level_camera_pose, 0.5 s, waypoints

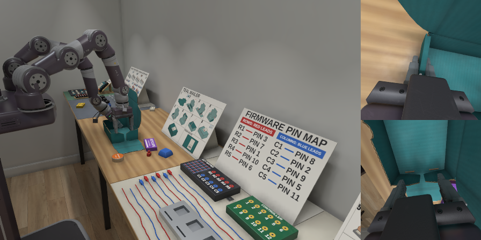R -302 520 1299, 0 100 0, 86 0 51, 76. L -373 575 1501, 52 81 27, 46 0 -89, 15. Base. Camera 1396, 0 34 94, 100 -1 0
R425630575500600500586500551076 L407644625552581527546500411015 B500500500

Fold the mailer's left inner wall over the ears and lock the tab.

R424632575500600500586500551076 L407645625554579529546501411005
